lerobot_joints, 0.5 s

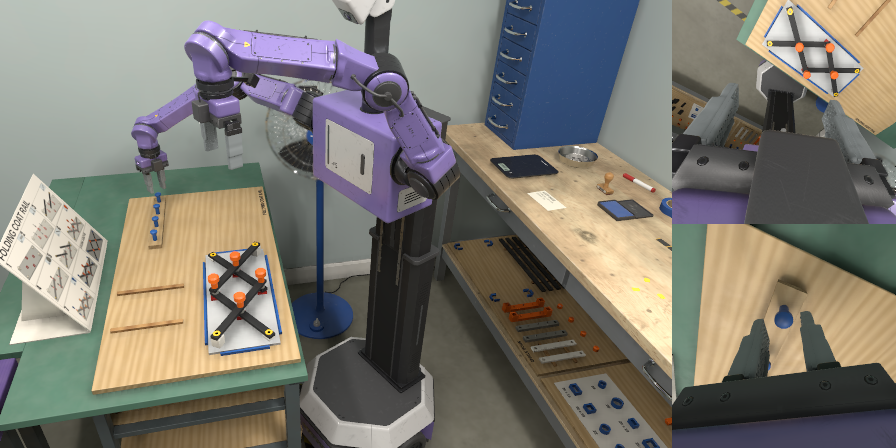R joints 123 69 14 61 107 70 37, 436 -666 91, 0 0 -100, -99 -13 0, 36. L joints 152 -2 32 56 29 -122 70, 521 75 529, 0 0 -100, 0 -100 0, 94. Torso joints 821. Base. Camera 948 993 1001, -52 -66 -54, -79 61 2
{"right_j1.pos": 123.2, "right_j2.pos": 68.9, "right_j3.pos": 14.0, "right_j4.pos": 60.6, "right_j5.pos": 107.1, "right_j6.pos": 70.1, "right_j7.pos": 36.9, "right_grip.pos": 38, "left_j1.pos": 151.9, "left_j2.pos": -1.9, "left_j3.pos": 32.1, "left_j4.pos": 56.1, "left_j5.pos": 28.9, "left_j6.pos": -122.1, "left_j7.pos": 69.8, "left_grip.pos": 100, "t1.pos": 820.7, "forward.pos": 0.0, "left.pos": 0.0, "turn_left.pos": 0.0}

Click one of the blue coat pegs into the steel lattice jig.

{"right_j1.pos": 120.0, "right_j2.pos": 68.4, "right_j3.pos": 15.5, "right_j4.pos": 59.4, "right_j5.pos": 108.7, "right_j6.pos": 68.9, "right_j7.pos": 36.5, "right_grip.pos": 38, "left_j1.pos": 151.9, "left_j2.pos": -1.9, "left_j3.pos": 32.1, "left_j4.pos": 56.0, "left_j5.pos": 28.9, "left_j6.pos": -122.1, "left_j7.pos": 69.8, "left_grip.pos": 100, "t1.pos": 820.7, "forward.pos": 0.0, "left.pos": 0.0, "turn_left.pos": 0.0}
